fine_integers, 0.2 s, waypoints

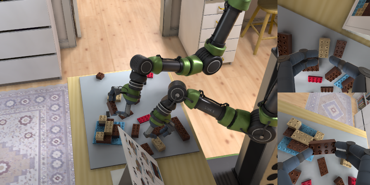R 640 -86 108, 62 -19 -76, 20 -90 39, 49, tips 0 -33 131, 12 33 132, -12 33 132. L 476 77 64, 0 0 -100, 95 32 0, 23, tips 0 20 129, 12 -20 130, -12 -20 130. Base. Camera 733 989 1200, -14 -72 -68, -98 18 0
63998,-8585,10836,26476,4545,8868,4933,0,-3347,13057,1152,3299,13228,-1151,3293,13247,47558,7659,6420,18297,25505,3,2303,0,2042,12936,1151,-1980,13041,-1152,-1963,13039,0,0,0

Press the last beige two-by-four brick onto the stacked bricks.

63488,-3987,10654,30523,-1245,4893,3464,0,-1966,12569,1151,2204,12922,-1151,2188,12864,47295,7871,5151,18182,25655,12,2308,0,2037,12929,1152,-2008,13054,-1152,-1990,13052,-2,18,3
